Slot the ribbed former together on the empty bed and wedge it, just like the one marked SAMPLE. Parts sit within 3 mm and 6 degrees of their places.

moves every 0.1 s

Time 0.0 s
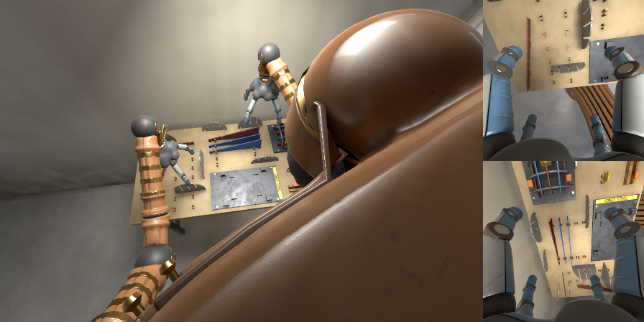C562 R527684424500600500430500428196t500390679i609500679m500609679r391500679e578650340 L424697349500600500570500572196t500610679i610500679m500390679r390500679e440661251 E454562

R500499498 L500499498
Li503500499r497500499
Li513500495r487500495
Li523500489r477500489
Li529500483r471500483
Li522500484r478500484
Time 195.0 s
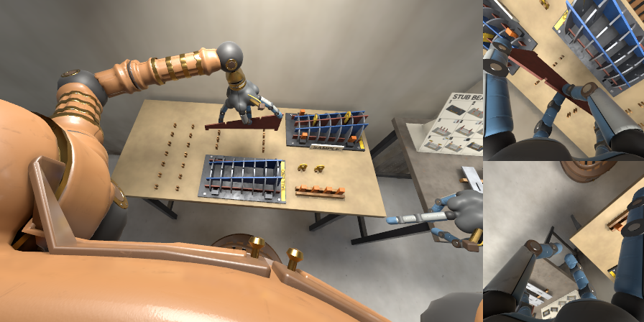C562 R650655280500600500506500600014t500483679i644500659m500517679r357500660e661575176 L509660384524597500492502400000t500510678i624500673m499493678r376500673e393596356 E517562

L499498436i491500504r509500504e489507491
L499498435e492508492
L500497437i496500502r504500502e496509494
L499497441e498510495
L499499453e501509497
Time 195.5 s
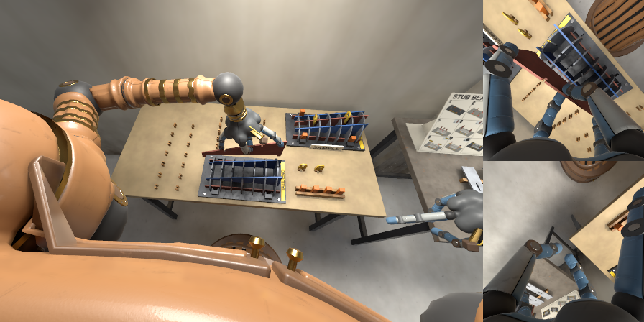C562 R650655280500600500506500600014t500483679i644500659m500517679r357500660e661575176 L509659351524597499492501400000t500510678i616500677m499493678r384500677e389600352 E517562

L499502466e501507498
L499505481e501506498
L499505494e500505498
L498503499e499502499
Lt499472479m503537469e499500500
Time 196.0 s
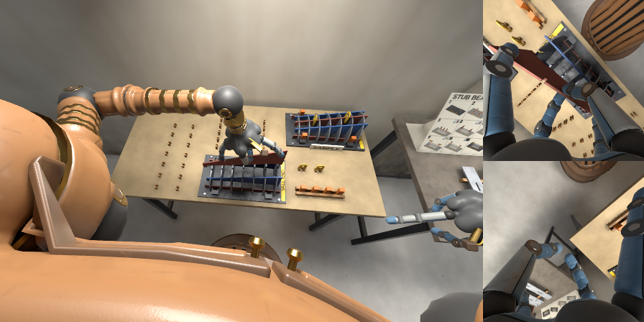C562 R650656280500600500506500600014t500483679i644500659m500517679r357500660e661575176 L510663344524597498492500400000t500510678i616500677m499493678r385500677e389604350 E517562

hold
hold
L499496499500502499500
L499496500500504499500
L498496500500505498500
L498496500500506498500
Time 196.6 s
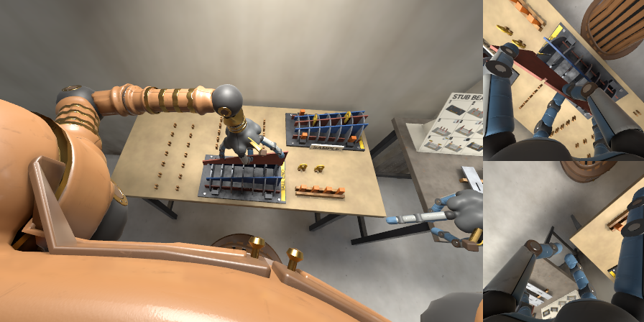C562 R650656280500600500506500600014t500483679i644500659m500517679r357500660e661575176 L510662344526597497487500401000t500510678i616500677m499493678r385500677e388603350 E517562

L499496500500506498500
L499496500500505499500
hold
hold
hold
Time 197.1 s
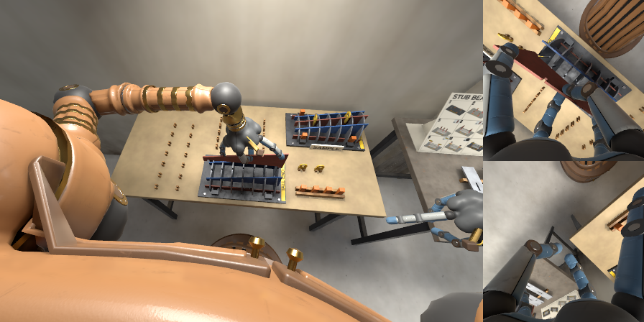C562 R650656280500600500506500600014t500483679i644500659m500517679r357500660e661575176 L510662345526596495480501402000t500510678i616500677m499493678r385500677e387602350 E517562

L498500499
L498502499501500499500
L498502499t499472479m504536470
L498502499
L499503499e501499501
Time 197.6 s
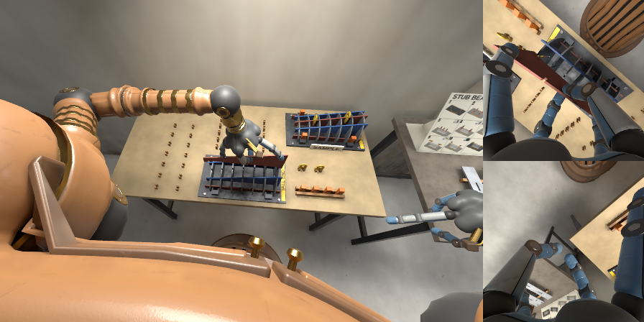C562 R650655280500600500506500600014t500483679i644500659m500517679r357500660e661575176 L510664345527596496480502402000t500510678i616500677m499493678r385500677e387604349 E517562

L499503499
L498503499t499472479
L498504499t499472479
L498508499t499472479
L498512499t499472479
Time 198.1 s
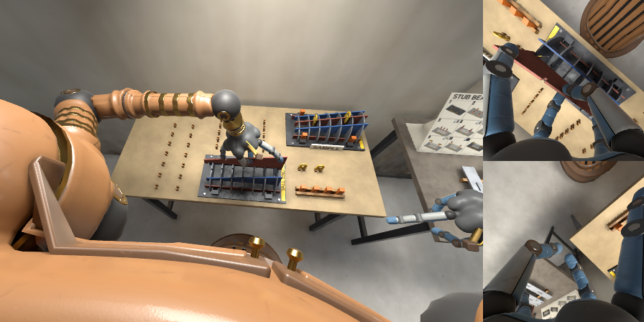C562 R650655280500600500506500600014t500483679i644500659m500517679r357500660e661575176 L510668345527596496480501402000t500510678i616500677m499493678r385500677e387605348 E517562

L499515499t499472478
L499516499t499472478
L498516500t498472478
L498515499t498472479e501505497
L498515499t498472479e502505497
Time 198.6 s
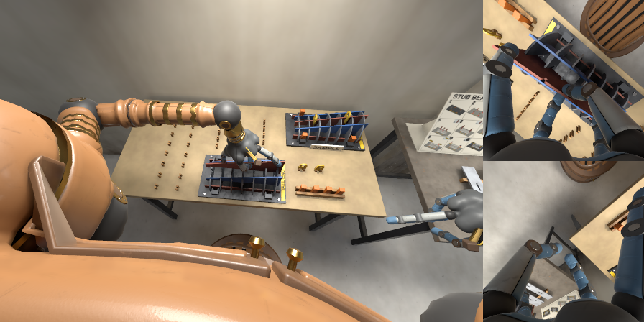C562 R650655280500600500506500600014t500483679i644500659m500517679r357500660e661575176 L510678345527596496480501402000t500510678i616500677m499492678r385500677e387610346 E517562

L498515499t498472479e501506496
L498513499t498472479e501506496
L498509499t498472479e501503498
L498504499t499472479m505536470e502502499
Lt499472479e501500500
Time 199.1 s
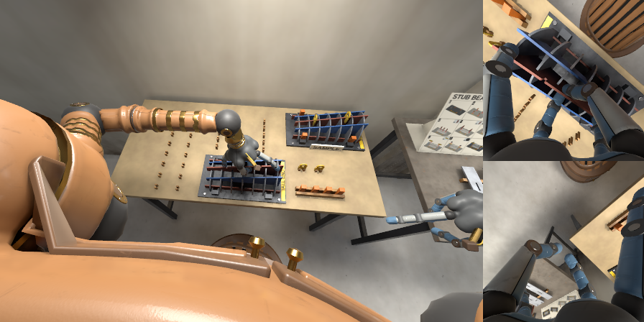C562 R650655280500600500506500600014t500483679i644500659m500517679r357500660e661575176 L510685344527596496480501402000t500510678i616500677m499492678r385500677e387613344 E517562

Lt498472478
Lt498472478
L499498499t500473480m501538467
L499499499
L498501499
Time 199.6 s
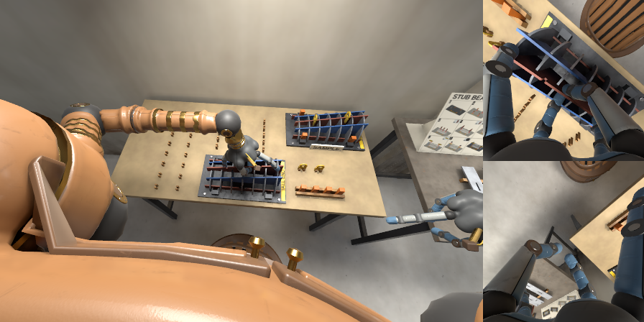C562 R650655280500600500506500600014t500483679i644500659m500517679r357500660e661575176 L510686344527596496480502402000t500510678i616500677m499493678r385500677e387613344 E517562

L498502499
L498502499
L499503499
L499504499
L499504499
